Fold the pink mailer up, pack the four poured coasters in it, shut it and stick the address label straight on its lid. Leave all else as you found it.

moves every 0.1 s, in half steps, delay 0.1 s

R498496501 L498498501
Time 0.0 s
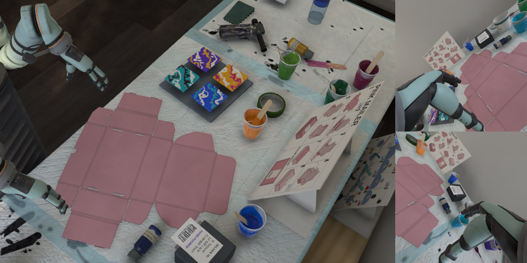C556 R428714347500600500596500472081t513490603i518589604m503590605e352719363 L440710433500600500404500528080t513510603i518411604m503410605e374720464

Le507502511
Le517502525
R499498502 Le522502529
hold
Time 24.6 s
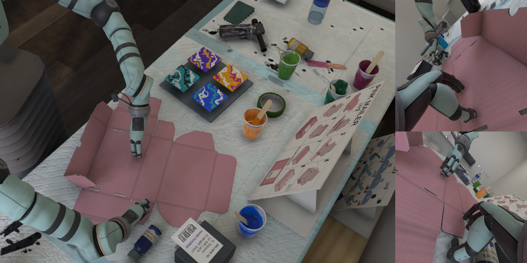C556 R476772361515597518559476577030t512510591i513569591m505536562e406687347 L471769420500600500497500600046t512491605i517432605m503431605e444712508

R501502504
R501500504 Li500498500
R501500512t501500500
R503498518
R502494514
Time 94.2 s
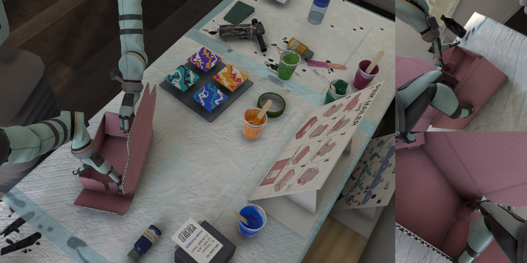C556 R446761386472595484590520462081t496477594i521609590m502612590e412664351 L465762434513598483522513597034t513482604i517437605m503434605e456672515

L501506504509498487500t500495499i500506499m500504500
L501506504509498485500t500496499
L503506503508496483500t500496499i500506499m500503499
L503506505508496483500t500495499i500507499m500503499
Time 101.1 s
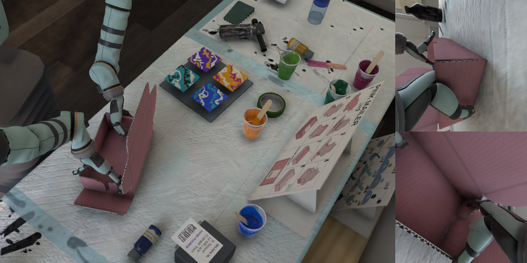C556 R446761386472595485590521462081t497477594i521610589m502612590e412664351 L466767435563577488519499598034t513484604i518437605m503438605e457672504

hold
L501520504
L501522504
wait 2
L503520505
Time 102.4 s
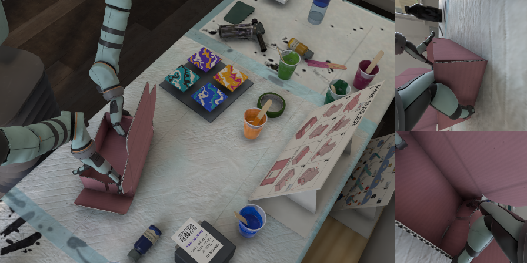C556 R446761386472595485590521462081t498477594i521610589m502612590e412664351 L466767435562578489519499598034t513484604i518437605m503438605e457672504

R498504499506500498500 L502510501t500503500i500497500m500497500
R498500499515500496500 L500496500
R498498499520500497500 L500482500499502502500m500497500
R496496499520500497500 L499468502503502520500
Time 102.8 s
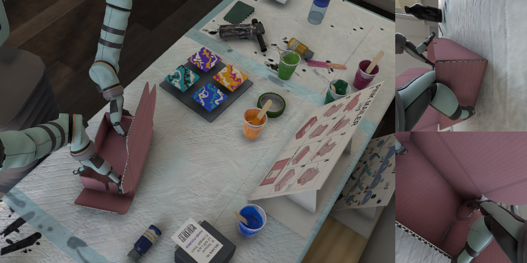C556 R446760386473596492591522464081t499478595i520610590m503612590e410664348 L466766435562578489519499598038t512486604i518435605m503435605e457672504

R496494499519500495500 L497460505505502528500e498444509
R496492501517500495500 L495456505506500531500e497444503
R496494501510500497500t499504502 L495454503507500533500e495446503
Rm502500500 L499454502507500533500e493448506
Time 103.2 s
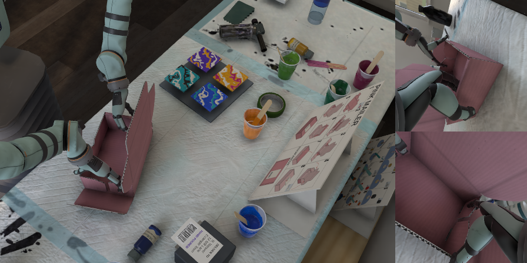C556 R446760386475597505591525467081t501481597i519610589m505611591e404665342 L465758436543590492520499598040t513487604i518435605m503434605e457660505

Rt498504501 L499452496505498536500
Rt499503501 L496458491505496536500
L492470475504490532500
L487486458503482528500
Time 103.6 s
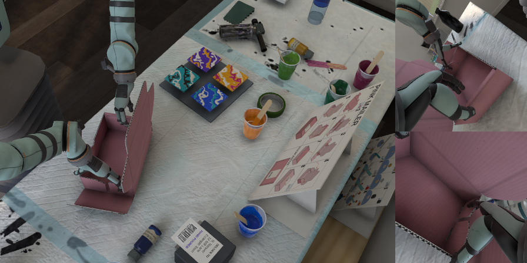C556 R446759386476597505591525467081t499482598i519610589m505612590e404665342 L464749434519598496517500598040t513487604i518435605m503434605e455650505

L484504446504476524500
L484522444504474522500
L487552456502480514500
L491578473499486504500
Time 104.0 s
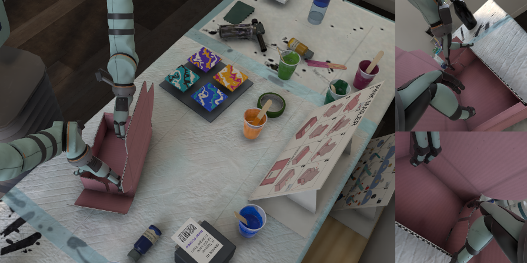C556 R446759386476597505591525467081t499483598i519610589m505612590e404664342 L461752423501600501500499600040t513487604i518435605m503434605e454650493

L495576487498490501500
L497560497
L498542501
R498498501 L496528501
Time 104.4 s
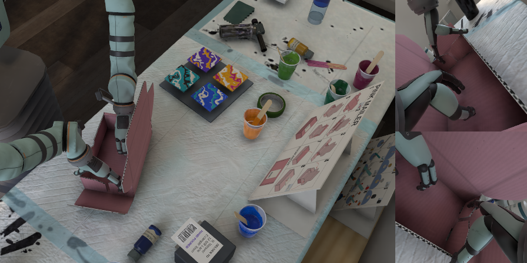C556 R446759386476597505591525467081t499483598i519610589m505612590e404664342 L460768420499600500494500600040t513487604i518435605m503434605e455665488

L496514501
hold
hold
R498486501t500503501 L499510504500500500500
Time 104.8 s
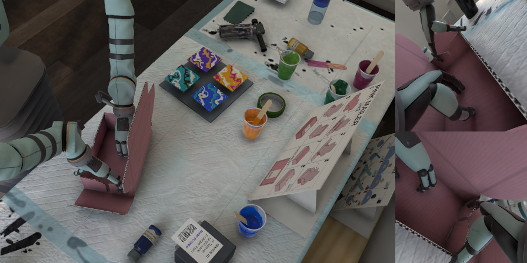C556 R445759386476597505591525467081t499483598i519610589m505612590e404665342 L460769420500600500494500600039t512487604i518435605m503435605e455668488

R494470502 Li500499501m500498501
R495462503t500503502 Lt501499501
R493458504t500502501 Lm500498501
R491442504e489454497 Li500498501
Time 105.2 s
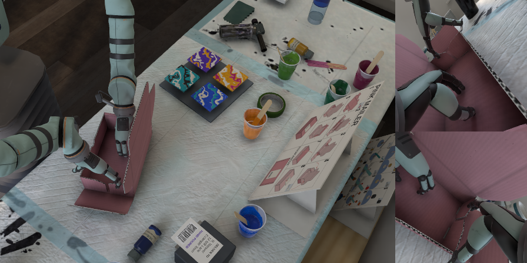C556 R444753386476597505591525467081t499487600i518610590m506612591e402661341 L460769420500600500494500600039t512487604i518435605m503435605e455668489

R490422503e480438493
R488410503e473434492 Li499498500
R488410503
R493444504
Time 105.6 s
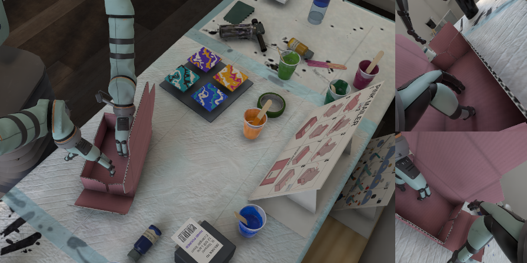C556 R442736387477597505591524467081t499487600i517610589m507612591e398649339 L460769420500600500494500600039t512487605i518435606m503434605e455668489

R499480502 L499512502
Lt502500500
L499512502
R501498496501498498500t510492498i501498503m497496503 Lt502500500i500498500
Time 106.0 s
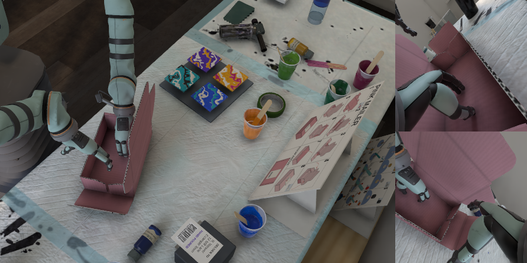C556 R442732387476597505591524467081t499487600i517610589m507612591e396644339 L460769420500600500494500600039t512487605i518435605m503435605e454668488

R506492476507492488500t513495499i501492507m497490507 Lt502500500
R513486453513488480500t512500502i501489509m497487509
R514484443516486475500i500487509m499487509 Lm500498500
R514484441516484473500i500487508m500488507
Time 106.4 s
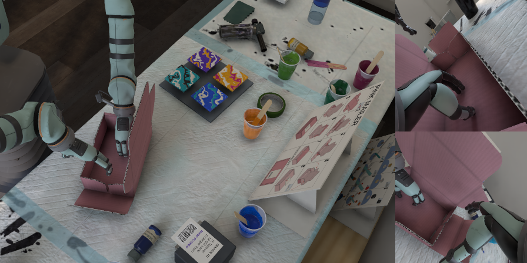C556 R444730381486598511595517475081t512484600i518602597m503601598e388646333 L460769420500600500494500600039t512487604i518435605m503434605e454668488

R514486443516484473500i500487507m500488506
R516488444518486475500t500503502i500488505m500488504 Lm500498501
R516496444523490476500t500508503i500488503m500489502
R516506442526494479500t500512502i500491501m500489500
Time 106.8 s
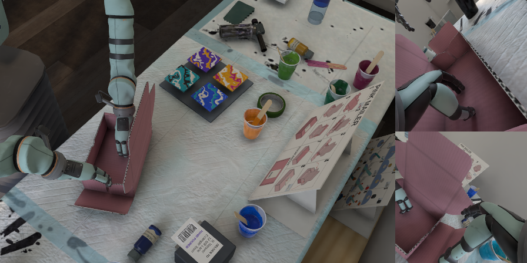C556 R448728368503597523599500487081t513488602i518587605m503587605e371650324 L460769420500600500494500600040t512487604i518435605m503434605e454668488

R513518445529498484500t500511502i500490500m500488500 Lt503500500
R513528453532502490500i500496500m500495500
R512534458535506493500t500504500i500495500m500495500e539480515 Lm500499501
R514534459533508493500t500504500i500496500m500497500e552486517 Li500497500
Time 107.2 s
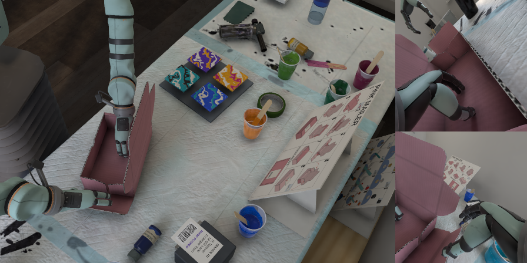C556 R451733357512588545599493487065t513499605i518577605m503576605e366653322 L460769420500600500494500600040t512488604i518435605m503434605e454668488

R512534460532508496500e546514511
R507534465531508498500t500503500m500498500e534530504 Li500497501
R503520481520504499500t500503500e519526503
R501506496t500503500 Lt503499501
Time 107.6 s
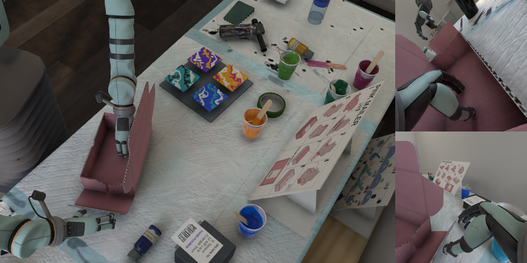C556 R454740350517575564598495480057t513503605i518573605m503573605e376654325 L460769419500600500494500600041t513488604i518434605m504434605e455668488

Rt500506500i500495500m500497500
Rt500501500i500499500m500499500
Rt500504500i500497500m500498500 Lt502499500i500497500
Rt500499500i500502500m500501500
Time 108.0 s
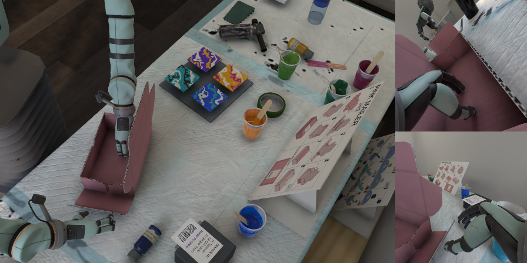C556 R454740349517574565598495480051t513507605i518570605m504571605e377655325 L460769420500600500494500600040t513487605i518434606m504434605e455669489

R501516502i500502500 Lt501499500
R503546503501500498500e509552496
R503568503503498497500e516570498
R503574503503498497500 Li500498500
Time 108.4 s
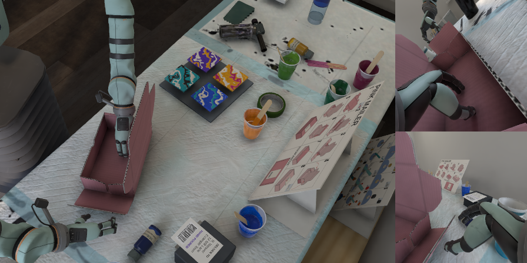C556 R454748350517574565598494480053t513506605i518572605m504572605e377660324 L460769420500600500494500600040t513487605i518434605m504434605e455669489

R503572505501498498500
R504570507501498498500
R505554519501500496500
R507524535500500494500
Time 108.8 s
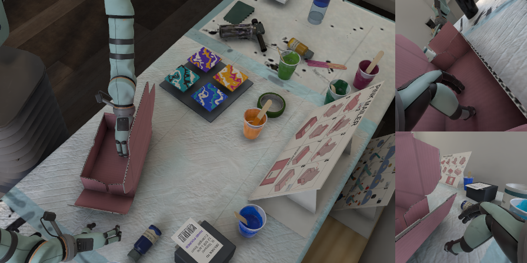C556 R455764351517572567598493482053t513506605i518572605m504572605e382674326 L460769420500600500494500600040t513487605i518434605m504434605e455668488

R508502546498500492500 Lt500499500m499499501
R506496548498502492500
R505490544498502492500
R506480538497500490500 Li501498500
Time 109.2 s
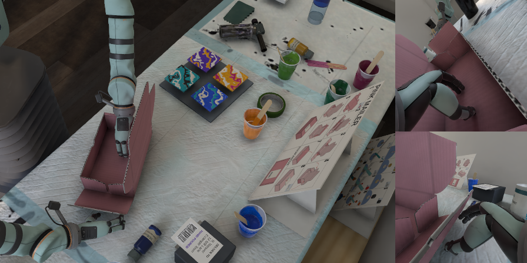C556 R457765360522571567597487482053t513506605i518572605m504572605e381680326 L460769420500600500494500600040t513487604i517434605m503434605e455668488

R505470536496500486500e484504494
R502464532495500483500 Li501499500
R501464535494498477500 Lm500499501
R501466537494498470500
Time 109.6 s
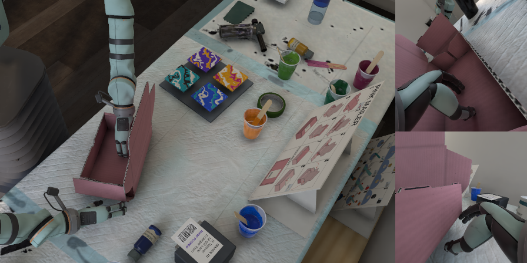C556 R458759367530570564595476482053t513506605i517572605m504572605e377682325 L460769419500600500494500600041t513487604i518433605m503434605e455668488

R501472537496496468500 Lt500498500
R501478537495492466500
R500484533493488467500
R498490525489482472500i501500500 Li500500501
